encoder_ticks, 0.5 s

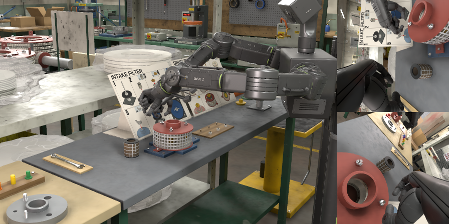R joints 105 11 -114 81 78 -43 34, 604 52 114, 13 -13 -98, 72 70 0, 11, tips 14 23 90, 14 56 92, 6 36 62, -8 34 56, -17 33 50. L joints 106 56 -107 93 89 -38 -37, 639 258 182, 52 24 -82, -42 91 0, 11, tips 15 -23 90, 15 -56 92, 6 -37 62, -8 -34 56, -18 -33 50. Torso joints 643. Base. Camera 388 1690 614, 11 -95 -28, -99 -12 1
3244,2173,750,2972,2935,1561,2432,11,14,23,90,14,56,92,6,36,62,-8,34,56,-17,33,50,3259,2691,832,3111,3060,1618,1630,11,15,-23,90,15,-56,92,6,-37,62,-8,-34,56,-18,-33,50,643,0,0,2048

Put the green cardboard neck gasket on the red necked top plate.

3256,2175,764,2970,2956,1545,2413,11,14,23,90,14,56,93,6,36,62,-8,34,56,-17,33,50,3259,2691,832,3110,3060,1618,1630,11,15,-23,90,14,-57,91,6,-37,62,-8,-34,55,-18,-33,50,643,0,0,2048
